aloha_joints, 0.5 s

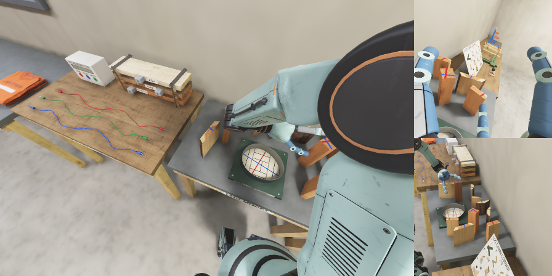R joints -29 21 119 -68 103 -110, 366 -44 1167, 5 -100 -7, -99 -4 -16, 142, tips 0 -82 147, 71 41 147, -71 41 147. Torso joints 288. Base. Camera 41 227 1526, 54 12 -83, 22 -97 0
[-0.511, 0.361, 2.082, -1.179, 1.803, -1.926, 1.00, 0.000, -0.082, 0.147, 0.071, 0.041, 0.147, -0.071, 0.041, 0.147, 0.288, 0.000, 0.000, 0.000]

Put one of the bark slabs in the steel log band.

[-0.510, 0.341, 2.068, -1.190, 1.815, -1.935, 1.00, 0.000, -0.082, 0.147, 0.071, 0.041, 0.147, -0.071, 0.041, 0.147, 0.266, 0.000, 0.000, 0.000]
